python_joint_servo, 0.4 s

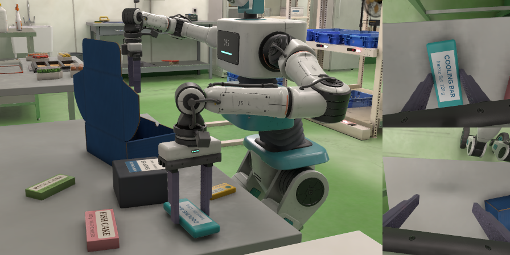R joints 107 69 -93 113 -79 100 -135, 400 -329 170, 0 0 -100, 0 100 0, 128. L joints 28 76 -26 94 77 -93 -68, 405 504 25, 0 0 -100, 98 20 0, 62. Torso joints 297. Base. Camera 648 1412 473, -25 -93 -26, -97 26 0
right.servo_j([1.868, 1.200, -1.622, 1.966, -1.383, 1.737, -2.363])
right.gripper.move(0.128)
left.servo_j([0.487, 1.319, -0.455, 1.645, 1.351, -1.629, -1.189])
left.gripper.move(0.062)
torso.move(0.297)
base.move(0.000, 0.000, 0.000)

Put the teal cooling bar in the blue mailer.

right.servo_j([1.868, 1.201, -1.622, 1.967, -1.383, 1.737, -2.363])
left.servo_j([0.561, 1.416, -0.346, 1.781, 1.546, -1.758, -1.082])
left.gripper.move(0.056)
